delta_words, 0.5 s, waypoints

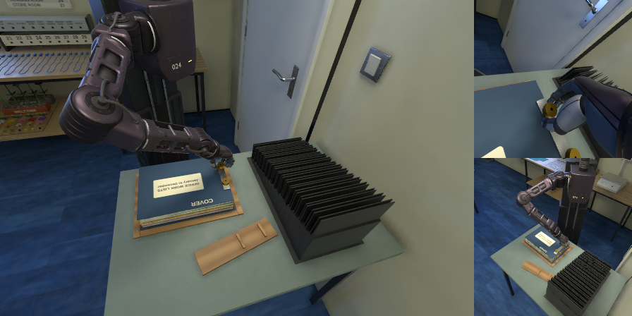R -29 579 557, 0 100 0, 69 0 73, 26, tips 13 22 104, 18 60 106, 4 61 106, -10 58 102, -23 58 92. Base. Camera 660, 4 70 72, 100 -6 0

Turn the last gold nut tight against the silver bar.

R left 11 down 1 away 21 tipaway 0 close 4t500499500i499496499m500495499r500498499l500499500 B500500500
